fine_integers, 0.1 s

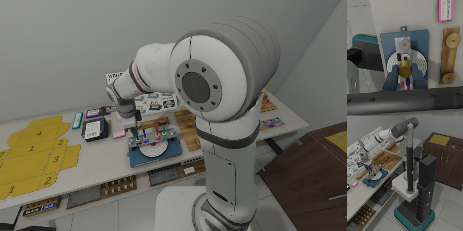R 365 325 1046, 0 0 -100, 96 26 0, 25. Base. Camera 3 150 1544, 68 0 -74, 0 -100 0
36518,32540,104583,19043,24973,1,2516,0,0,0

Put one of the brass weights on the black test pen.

37042,32428,104602,19049,24972,3,1738,-23,2,-1
